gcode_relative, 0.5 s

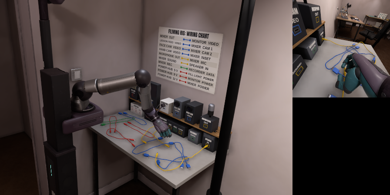R 543 -253 60, 42 -10 -90, -23 -97 0, 12, tips 17 28 107, 18 66 108, 6 44 74, -10 40 66, -22 39 59. Base. Camera -594 -1186 858, 66 67 -34, 72 -69 5

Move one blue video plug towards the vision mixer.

G91 G1 X-15.3 Y58.1 Z-9.9 A0.1 B0.9 C-1.7 S11.4
